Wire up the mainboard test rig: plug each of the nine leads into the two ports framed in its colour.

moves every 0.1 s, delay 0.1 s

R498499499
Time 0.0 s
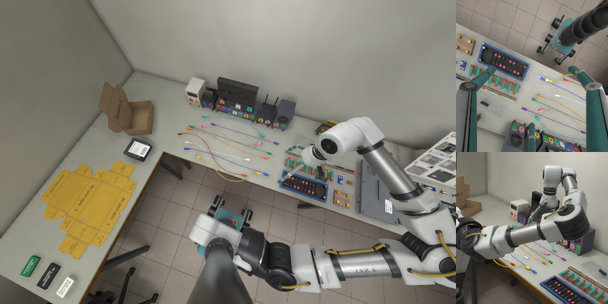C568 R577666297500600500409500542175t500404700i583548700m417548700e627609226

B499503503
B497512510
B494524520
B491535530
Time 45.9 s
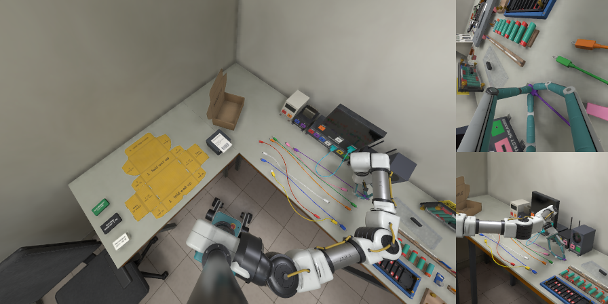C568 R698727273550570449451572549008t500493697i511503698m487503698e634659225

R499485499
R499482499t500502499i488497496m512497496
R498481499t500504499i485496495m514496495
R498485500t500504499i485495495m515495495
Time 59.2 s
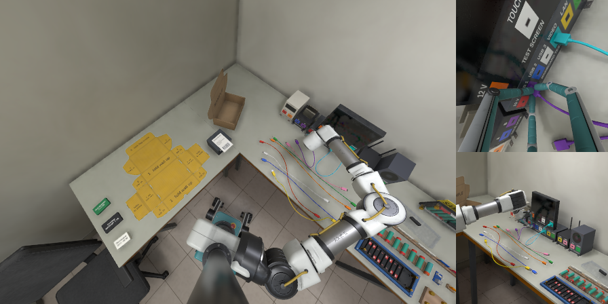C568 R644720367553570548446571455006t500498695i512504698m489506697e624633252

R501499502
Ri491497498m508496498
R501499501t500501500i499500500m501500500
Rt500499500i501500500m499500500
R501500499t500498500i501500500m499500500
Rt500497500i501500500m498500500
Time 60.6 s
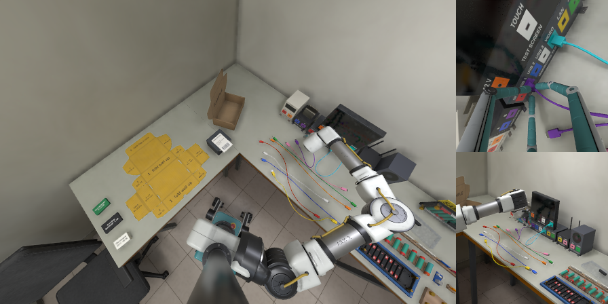C568 R638717362549572549449569448019t500487698i515507699m484509698e626630245

R482494485492477504500t500496501i501501500e511499473
R483496486493476504500m499500501e511503473
R485496487494476504500
R486498487494476504500t500499500i500501500
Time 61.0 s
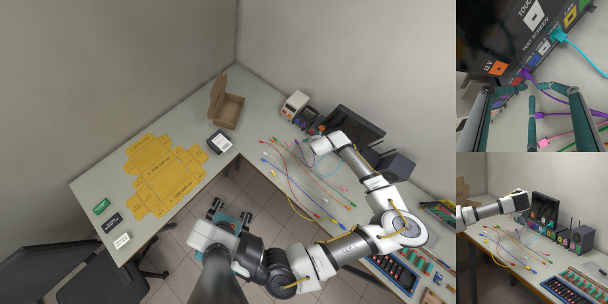C568 R631716357532579552462561431024t500482699i516509699m484509699e629630236

R486498488496475503500
R486499489497475503500
R487498490499475503500
R487498490500475503500
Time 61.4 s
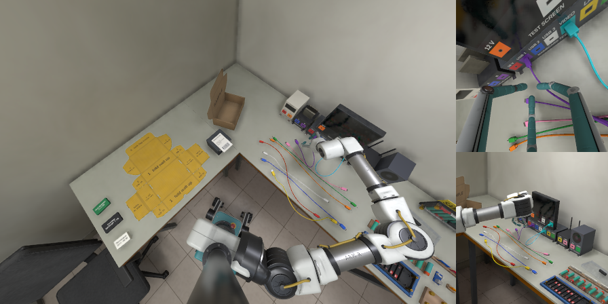C568 R626716354514583555481556420025t500481699i516509699m483509700e632635228

R487500490501474503500
R486500491502474503500
R486501492503474502500
R485502494504475502500
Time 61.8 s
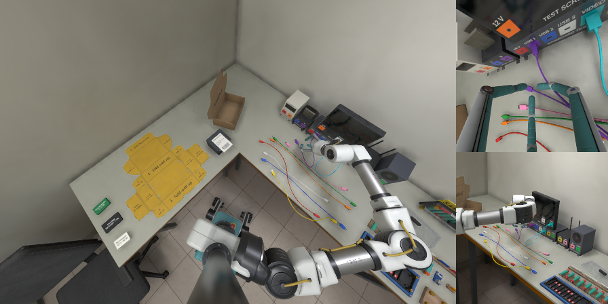C568 R621716351495582556503557418025t500481699i516509699m483509700e635642222

R484503496506475502500
R484505500507475502500
R485507505508476502500
R484509508509476502500
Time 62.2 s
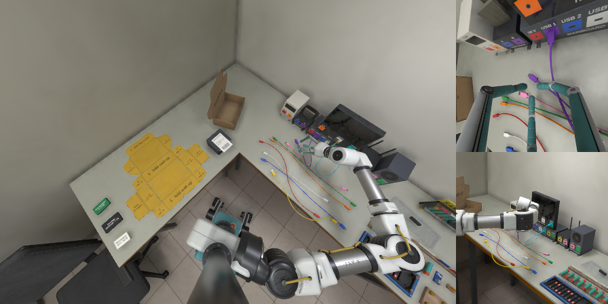C568 R615718351477579557524562425025t500481699i516509699m483509700e635649221

R482511509511477502500
R481512507510480502500
R481511503508485502500
R484508500506491501500e499513501
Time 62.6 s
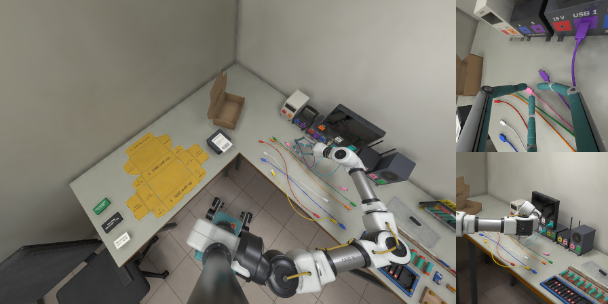C568 R608721353461572557539569440025t500481699i516509699m483509700e635657223

hold
R494501498
hold
hold
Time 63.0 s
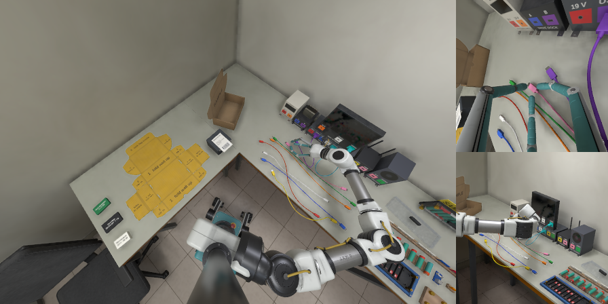C568 R605723353457569558542572445025t500481699i516509699m483509700e635659223

hold
R493500504500499500500
R488502507499497500500
R486507509
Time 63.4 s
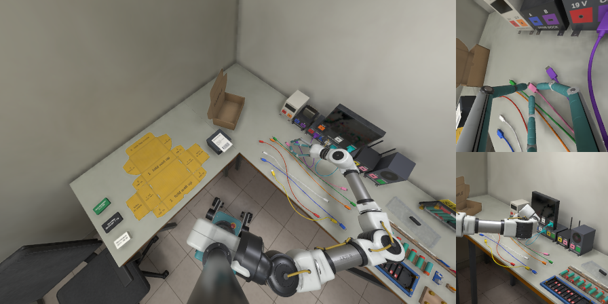C568 R604723354457569558542572445025t500481699i516509699m483509700e635659224

R488510507499497500500
R492512504500498500500
R496511502
R497508501
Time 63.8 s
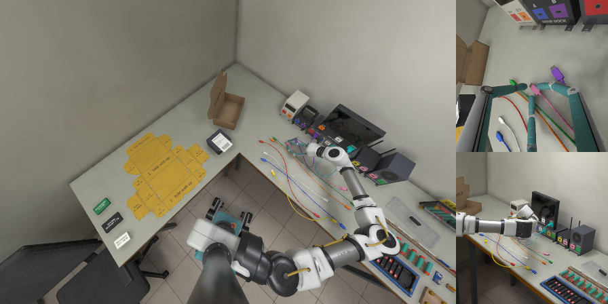C568 R601727356455570556544572446025t500481699i516509699m483509700e634661227

R498504500t500502501i498499501m503499500
R498502499t500504501i497498501m505498500
R499502499t500505500i496499500m505499500
Rt500504499i495499499m505499499
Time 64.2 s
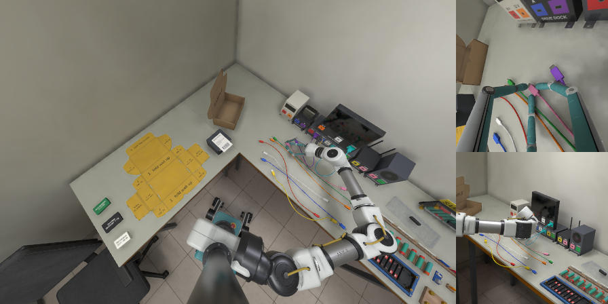C568 R601729356455570556544572446017t500484700i514506699m487506699e634662227

Rt500508497i489496496m511496496
Rt500512495i483493493m517492493
Rt500508497i485494494m515494494
Rt500502499i487496495m513496495
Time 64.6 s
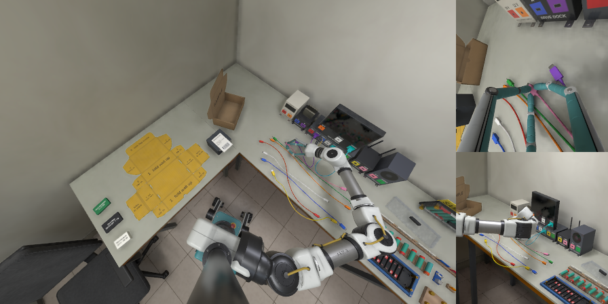C568 R601729356455570556544572446006t500495696i512503698m488502698e634662227

R498496500t500497501i491499497m509500497
R498493500i491499498
R498490500t500499500i489498497m511498497
R499487499t500502499i487497496m513497496
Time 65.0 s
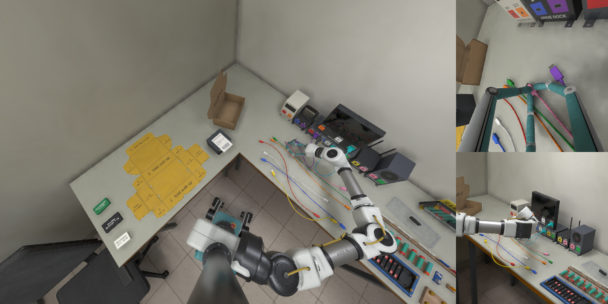C568 R601728356455570556544572446008t500493697i512503698m488503698e634661227

R499485499t500503499i486496495m514496495
R499482499
R498482500
R499486500i487497496m513497496
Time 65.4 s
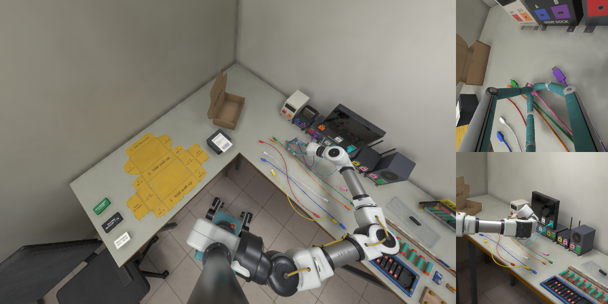C568 R601724356455570556544572446007t500495696i512502698m488502698e634659227

R499491500
Rm512498496
Rt500500501i488498496
hold
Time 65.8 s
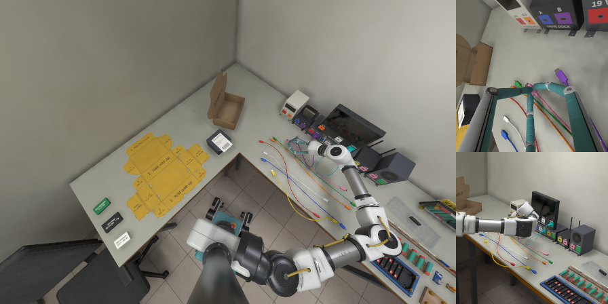C568 R601721356455570556544572446007t500495696i512502698m488502698e634659227

Ri489498497m511498497
R497497496t500499500i491499498m509499498
R496494490t500497500i492500498m508500498
R494490482i493501498m507501498
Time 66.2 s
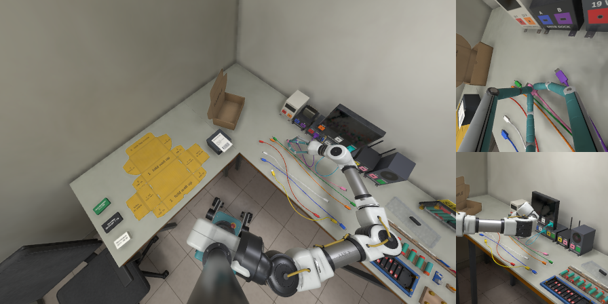C568 R600721356455570556544572446008t500494697i512503699m488502699e634658226

R493487476t500497501i494501498m506501498
R494485470t500501500i490498497m510499497e505491472
R495483466499500500500t500505498i486495495m514495495
R496486473t500506498i485495495m515495495
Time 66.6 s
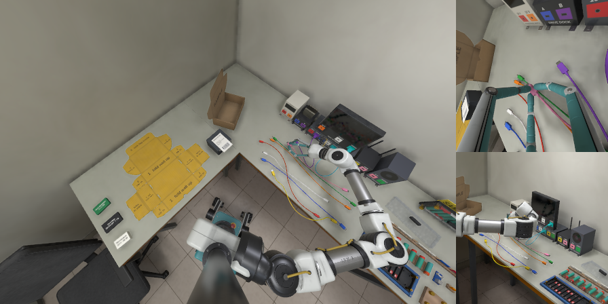C568 R599717348455570556544572446009t500492697i512504698m488503699e636655217

Rt500503499i486496495m514496495
Rt500501500i488497496m512498496
Rt500499501i489498497m511498497
Rt500498501i490499497m510499497
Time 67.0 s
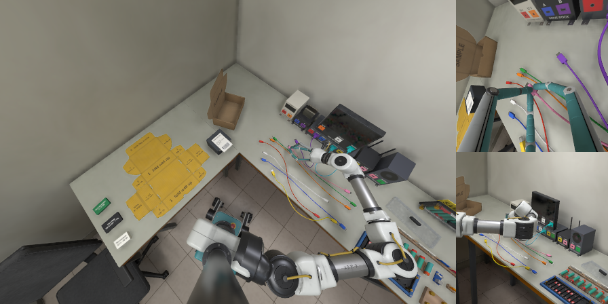C568 R598715343455570555544571445007t500495696i512502698m488502698e636654214

R499497496t500498501i491500498m508500498
R500494488499503499500t500497501i493500498m507500498
R501490478498505499500t500497501m506501498
R502487472497506499500t500495502i499503501m501504501
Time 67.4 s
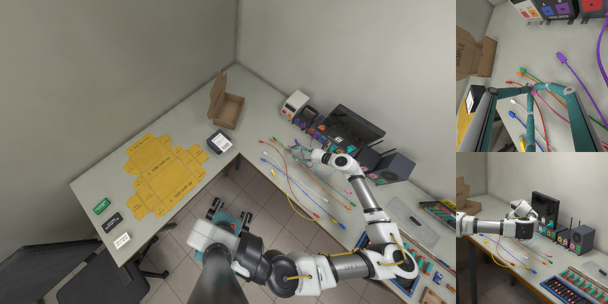C568 R599714341456571556543571444009t500492697i512503699m488503699e636653210

R504486466496508499500i498504501m501504501
R508485462495510499500m502503501
R507489470496508499500m503502500
Rm504501499
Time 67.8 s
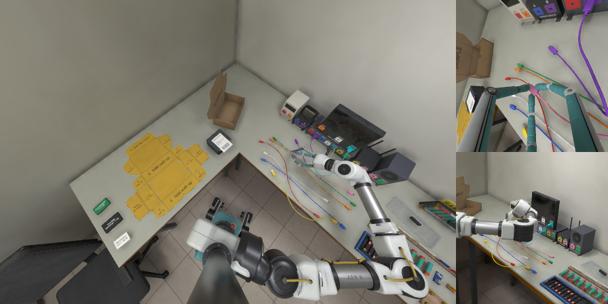C568 R601710330462573557538568437015t500488699i513507700m487507701e636651199

R500497494i497500499
R499498499499501500500i496500499
Rm504499498
Ri495499499m505498498
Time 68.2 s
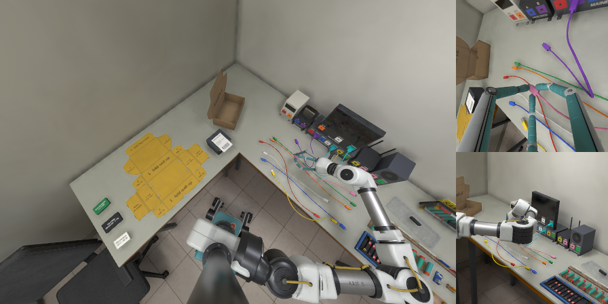C568 R602709327464574556536567435016t500488699i513508700m487508700e636651198

hold
Ri495498499
Ri495498498
Ri494498498m506498498
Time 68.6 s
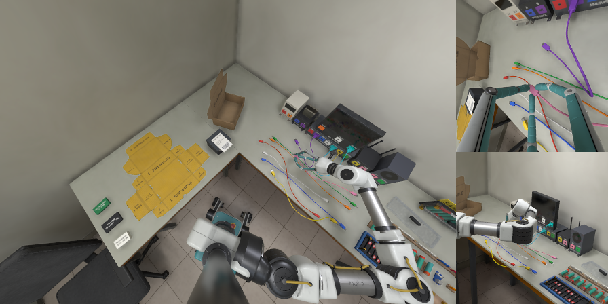C568 R602709328464574556536567435015t500488699i513507700m487507700e636651198

R496500501
R491504504
R485508507m507498498
R480512511i494499498m507498499
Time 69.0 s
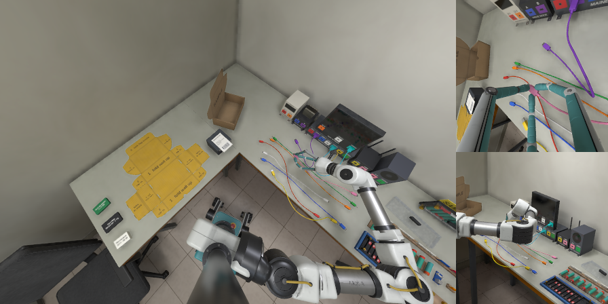C568 R601710328464574556536567435014t500488699i512507700m487507700e636651199

R476515514i493499498
R472518516m508498498
R470520517
R468521518m508499498
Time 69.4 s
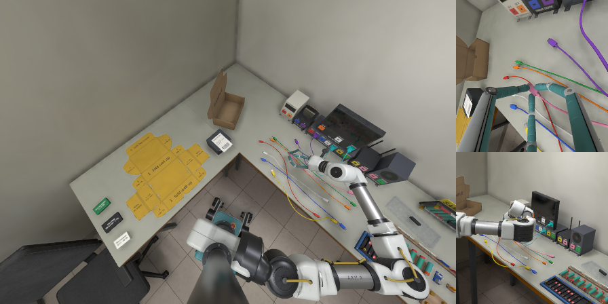C568 R593716333464574556536567435014t500488699i512506700m488506700e636652206

R469520517i492499498
R471518516
R482512508500501500500m509499497e499500515
R497505497499502500500i492499497
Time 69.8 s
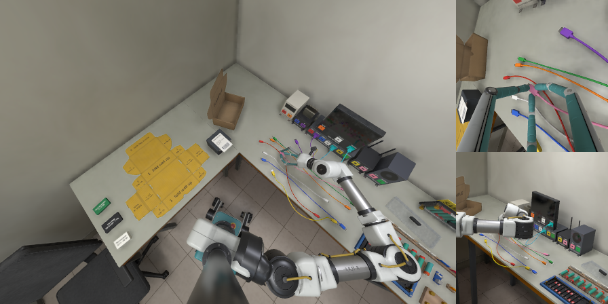C568 R584723339464574556536567435014t500488699i512506700m488506700e636653214

R513498486499504499500i491499497
R524495477498506499500
R532493470497509499500
R537492465495512499500i490498497
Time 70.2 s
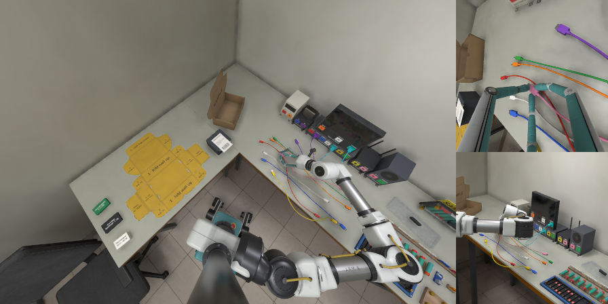C568 R589723334467576557533565432014t500488699i512507700m488506700e637652207

R542491460494515499500m509499497
R546490457494517498500
R549490455494520498500m510498497
R549490454494522498500i489498497
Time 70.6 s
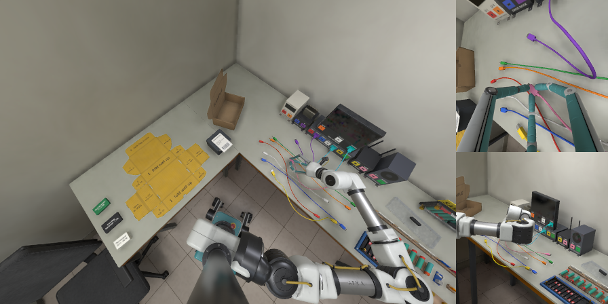C568 R604720321478579557522561424014t500488699i512506700m488506700e635651191

R549489454495523498500
R548490454496524497500m510499497
R548490455497524497500
R547490456498525497500
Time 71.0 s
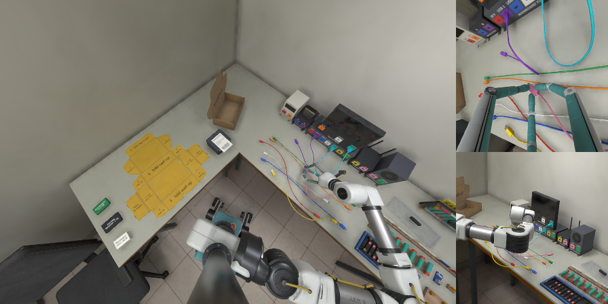C568 R621718306495582556502557418014t500488699i512506700m488506700e631652175

R546490457499525498500i489498497m511499497
R546491457500525497500i488498497
R548492459501525497500
R552493464502525497500
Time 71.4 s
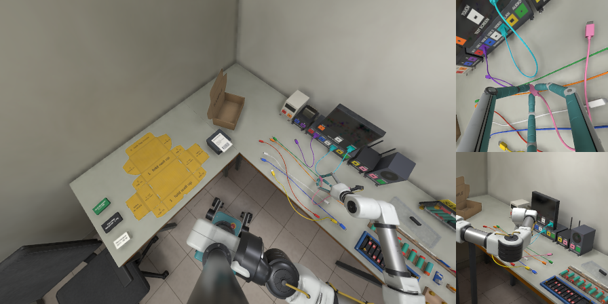C568 R638715292513583555480556420013t500488699i512506700m488506700e625654162

R556495473504524497500
R560499485505523497500i488499496m512499496
R560502499505522497500
R556505512505520497500
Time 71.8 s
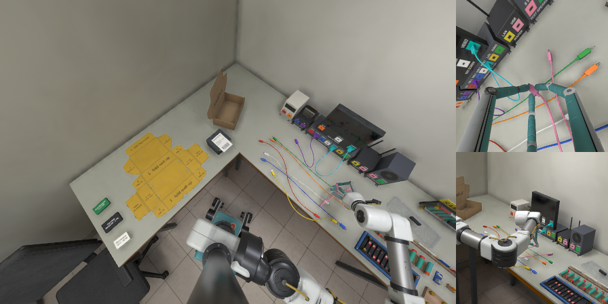C567 R659714284530580553461560430013t500488699i512507700m488506700e623654159

R551506522505517497500i487498496
R545507526505515497500
R541506527505513497500m513499496
R536506526505511497500
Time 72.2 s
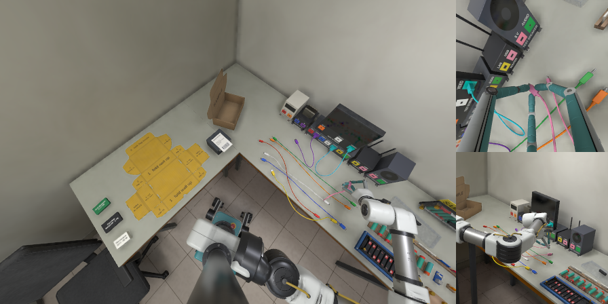C568 R676717290542576550450565443014t500488699i512507700m488506700e628653168

R532505525504509497500
R528505523504507498500e511497529
R525504521503505498500i487498495e510496527
R522503519e508495525
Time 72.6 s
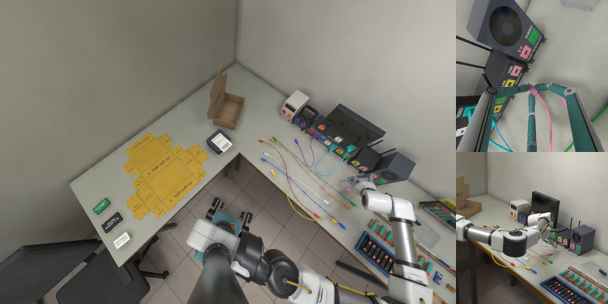C568 R688719299548573549446568451013t500488699i512507700m488506700e632652178

R518502516501502499500m514499496e507494523
R514501514i486498496e505496520
R510500510
hold
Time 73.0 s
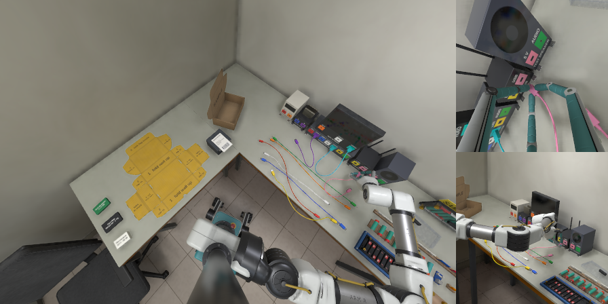C568 R694720304550572549446570453013t500488699i512507699m488506700e633651184

hold
Rm514499496
Rm515499496
hold
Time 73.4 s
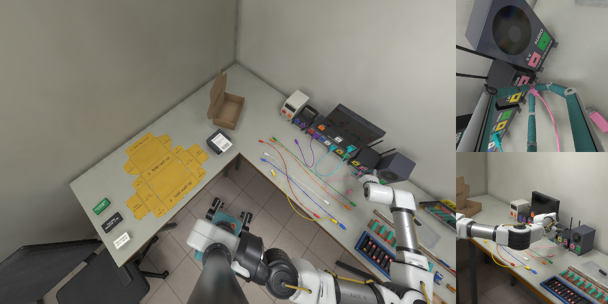C568 R695720305550572549446570453014t500488699i512507699m488507700e634650185

Ri485497496
hold
Rm515498495
hold
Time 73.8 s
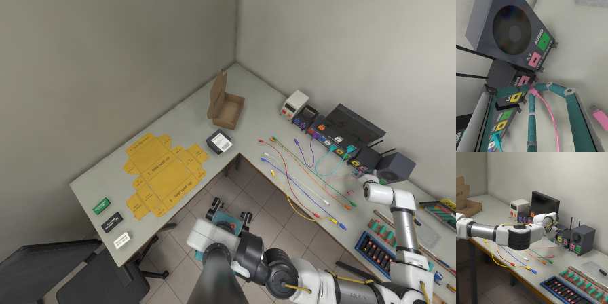C568 R695720305550572549446570453014t500488699i512507700m488507700e634650185

hold
Ri485497495
R499498500
R501496502m516498495
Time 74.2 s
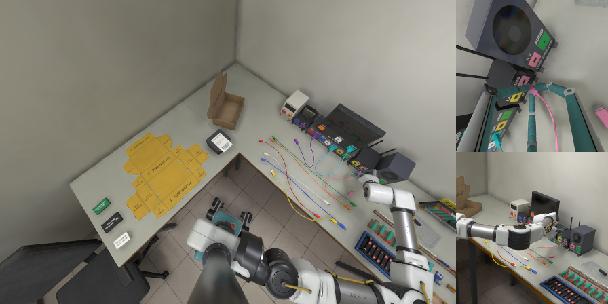C568 R695720305550572549446570453013t500488699i512507700m488507700e634650185

R503495503i484497495
R503496504
R503497504m516497495
R503498504
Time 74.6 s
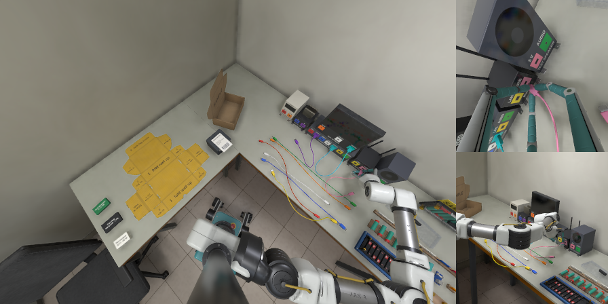C568 R697720306550572549446570453013t500488699i512507700m488507700e634650187

R503498504m516497494
Ri484497494
hold
Ri483497494
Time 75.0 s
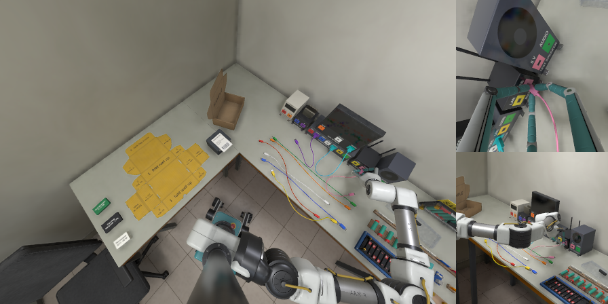C568 R698720307550572549446570453013t500488699i512506700m488506699e634650188

hold
Rm517498494
hold
hold
